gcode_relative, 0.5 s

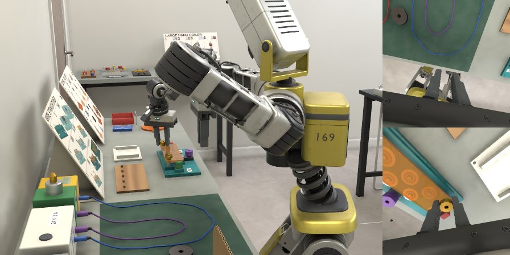R 461 -332 880, -2 -20 -98, 99 -14 0, 24. L 243 98 1031, 0 0 -100, 35 -94 0, 21. Base. Camera 51 1285 1413, 18 -94 -28, -98 -18 -1

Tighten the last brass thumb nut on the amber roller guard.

T1 G91 G1 X-0.2 Y0.2 Z12.5 A0.0 B0.0 C0.0 S39.4
